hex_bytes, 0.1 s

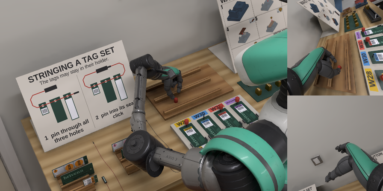R 186 671 1222, -92 34 21, 10 -31 94, 96, tips 15 -12 123, 21 106 124, 4 106 125, -13 107 122, -28 104 102. L 43 1090 1155, 16 98 -10, -62 2 -78, 12, tips 15 -28 125, 15 -66 125, 6 -43 74, -10 -40 66, -22 -39 59. Camera 1995, -5 69 73, 100 7 0

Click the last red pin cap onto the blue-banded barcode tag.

80080080080080080000080080080080080080080080080080080080080080080080A8017F67F1724847E0180080080080080080080080080080080080080C7FF806
